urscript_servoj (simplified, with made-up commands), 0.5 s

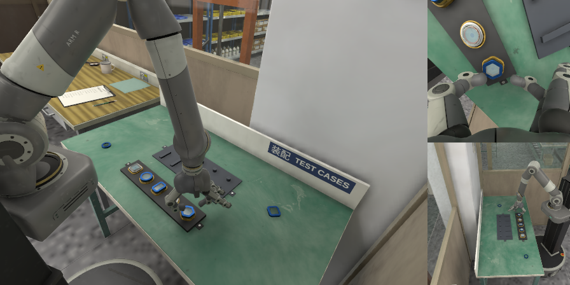R joints 37 37 -17 132 37 18 -41, 288 -303 47, 0 0 -100, 58 -81 0, 45, tips 0 -35 158, 30 120 161, 0 33 160, -30 121 160. Torso joints 827. Base. Camera -180 -493 685, 78 22 -58, 31 -95 6
servoj([0.6499, 0.6439, -0.2955, 2.3091, 0.6397, 0.3157, -0.7188])
rq_move(180)
set_thumb([0.000, -0.035, 0.158])
set_index([0.030, 0.120, 0.161])
set_middle([0.000, 0.033, 0.160])
set_ring([-0.030, 0.121, 0.160])
set_torso([0.827])
set_base([0.000, 0.000, 0.0000])

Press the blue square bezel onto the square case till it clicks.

servoj([0.6118, 0.7586, -0.4301, 2.0057, 0.4853, 0.5933, -0.6337])
set_index([0.030, 0.126, 0.157])
set_middle([0.000, 0.033, 0.159])
set_ring([-0.030, 0.124, 0.157])
set_base([0.000, 0.000, -0.0003])
